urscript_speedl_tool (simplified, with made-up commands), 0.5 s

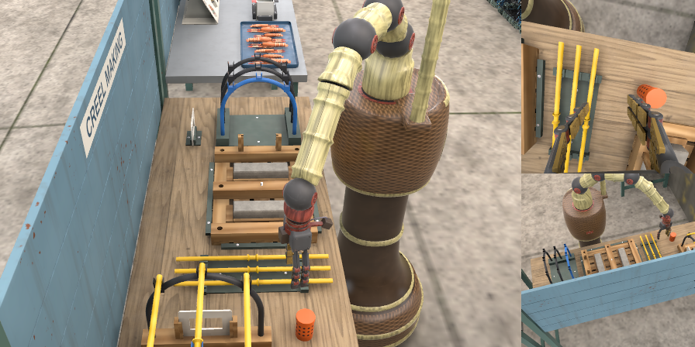R 104 1193 1101, 0 100 1, 25 1 -97, 78. Base. Camera 1324, 1 61 79, 100 -1 0

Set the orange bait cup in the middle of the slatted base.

speedl(in_tool([-0.006, 0.199, 0.008, -0.01, 0.01, -0.12]), a=5)
rq_move(103)
set_base([0.000, 0.000, 0.000])
